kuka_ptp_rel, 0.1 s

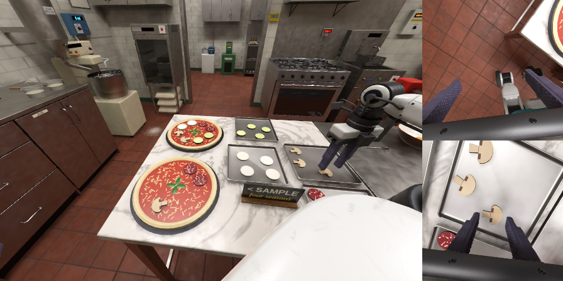R joints 95 124 -89 106 -91 96 11, 171 -621 50, 0 0 -100, -48 -87 0, 53. L joints 136 49 -111 114 123 -93 60, 369 213 211, 0 0 -100, 0 -100 0, 128. Torso joints 366. Base. Head -37 38. Camera 139 -52 448, 63 -48 -61, -61 -80 0

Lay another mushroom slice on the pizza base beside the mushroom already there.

R: PTP_REL {A1 0.72, A2 0.05, A3 -1.60, A4 -0.05, A5 -0.67, A6 -0.86, A7 -0.06}
